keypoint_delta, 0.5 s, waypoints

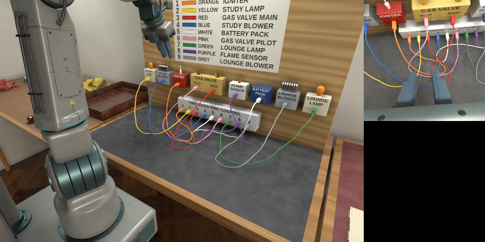R -60 157 871, 26 90 36, 82 -1 -57, 22. Base. Camera 528, -1 46 89, 100 3 0

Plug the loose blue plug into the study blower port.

R532449398502498503502498502 B500500500
